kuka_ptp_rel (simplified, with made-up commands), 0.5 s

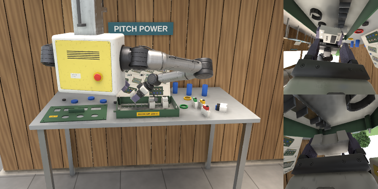R joints 69 64 -103 130 86 -32 -35, 338 -152 95, 0 71 -71, -100 0 0, 80. L joints 72 25 -95 125 58 -46 16, 340 -85 158, 0 -70 -71, 100 0 0, 60. Torso joints 366. Base. Camera -1077 -449 614, 93 17 -33, 18 -98 0

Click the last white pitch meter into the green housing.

R: PTP_REL {A1 -0.10, A2 -0.02, A3 -0.04, A4 -0.14, A5 0.05, A6 0.07, A7 -0.19}
R: GRIP(69.8)
L: PTP_REL {A1 -0.68, A2 -0.92, A3 -0.18, A4 -0.86, A5 -0.83, A6 0.01, A7 0.20}
